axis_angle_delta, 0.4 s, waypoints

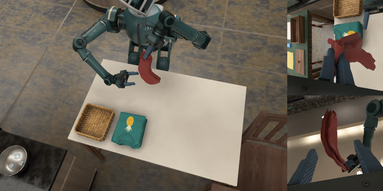R 472 70 264, 0 90 43, -100 0 -1, 65. L 472 161 508, 58 -37 -73, -72 20 -67, 5. Base. Camera 1118 411 1407, -42 -20 -88, -28 96 -8

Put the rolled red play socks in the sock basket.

right position: 0.6 12.9 2.1; rotation: 1.00 0.00 0.00 7.8
left position: 0.0 0.0 0.0; rotation: 0.12 -0.92 -0.37 0.1; gripper: 0.3
base: 0.0 0.0 0.0
